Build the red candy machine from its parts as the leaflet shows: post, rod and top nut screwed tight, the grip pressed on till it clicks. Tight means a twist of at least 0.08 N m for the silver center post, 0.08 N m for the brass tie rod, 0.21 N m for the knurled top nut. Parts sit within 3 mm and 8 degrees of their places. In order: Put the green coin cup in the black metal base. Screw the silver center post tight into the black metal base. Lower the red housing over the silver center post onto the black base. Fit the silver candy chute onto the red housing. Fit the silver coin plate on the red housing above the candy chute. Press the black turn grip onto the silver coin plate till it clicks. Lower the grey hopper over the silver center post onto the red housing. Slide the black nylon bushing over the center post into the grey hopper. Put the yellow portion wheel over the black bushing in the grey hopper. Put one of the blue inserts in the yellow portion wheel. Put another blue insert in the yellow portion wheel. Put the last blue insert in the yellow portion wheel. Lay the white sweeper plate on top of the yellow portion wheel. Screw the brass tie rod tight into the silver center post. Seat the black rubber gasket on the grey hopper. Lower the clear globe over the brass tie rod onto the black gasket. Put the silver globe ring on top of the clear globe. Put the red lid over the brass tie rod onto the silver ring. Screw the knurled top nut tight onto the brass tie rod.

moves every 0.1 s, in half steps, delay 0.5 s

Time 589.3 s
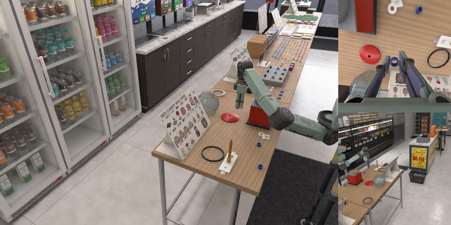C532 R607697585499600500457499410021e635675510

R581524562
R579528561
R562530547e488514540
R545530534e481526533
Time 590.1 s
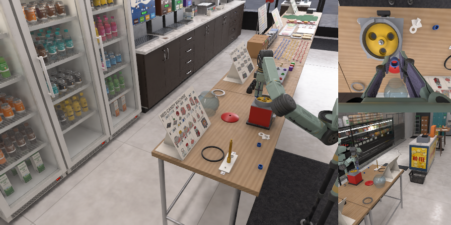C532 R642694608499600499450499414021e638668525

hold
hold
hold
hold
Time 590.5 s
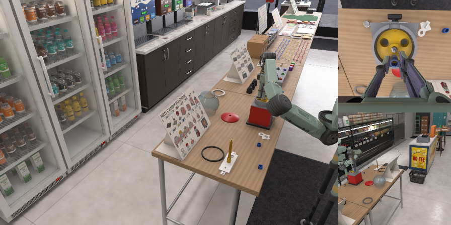C532 R645698610500600500450500414021e636671527

hold
R501502502
R501506502
R501512502
R500514500
R500512500
R502510499
R502508499
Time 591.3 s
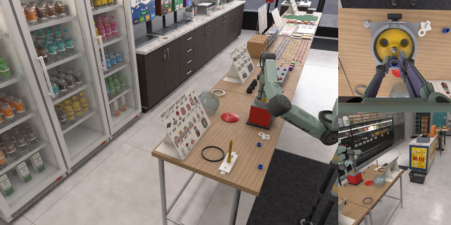C532 R645699610500600500450500414021e636671527

hold
R500502500
hold
hold
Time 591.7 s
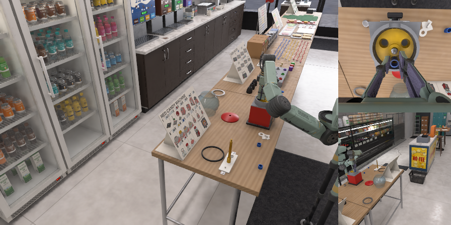C532 R645702610500600500450500413021e635672527

hold
hold
R500500500500500500510
R500500500500500500508
hold
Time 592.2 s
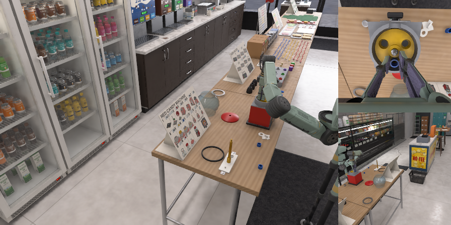C532 R646702610500600500450500413021e635673526

hold
hold
hold
hold
hold
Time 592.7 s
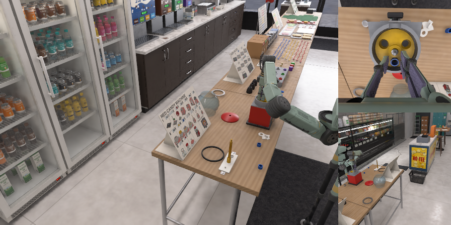C532 R646702610500600500450500413030e635673526

R500490500
R499478498
R502458493500494500500
R503442484500486500508
R505434465500472500500
R507440445500460500500
R502472428500450500500
R492508423500446500500
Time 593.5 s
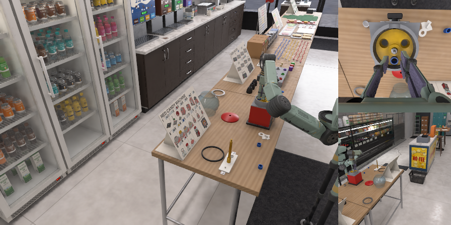C532 R646696609500600500452500412030e636671527

R480538418499442498500
R474558420499444498500
R472568421499444498500e499546412
R472568421500444500500e500552416
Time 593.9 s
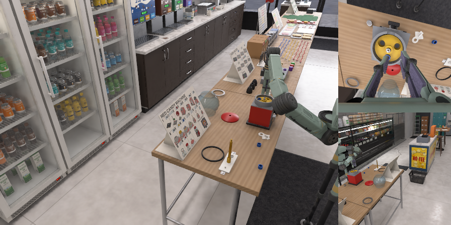C532 R647687599500600500476500403030e641664518

R470570419498442501500
R470568421497444499500
R472566421499444498500
R470568419500444500500
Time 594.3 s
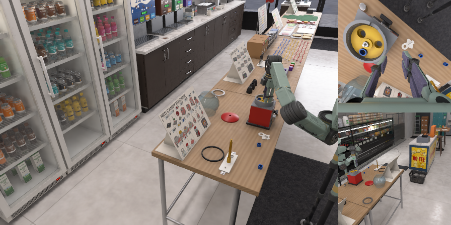C532 R642697583500600501517501401038e643669498

R472568419498444501500
R473566423498446501500e552522433
R476566432500452500500e549520442
R480560445500462500500
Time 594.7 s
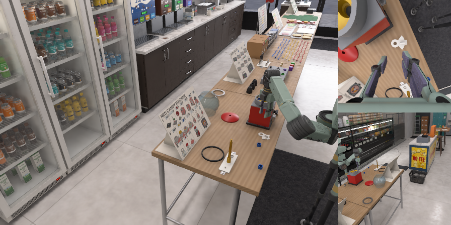C532 R636712566500600501555500417038e648678480

R488544468500476500500
R494528487
R499512496498498501500
R499506498
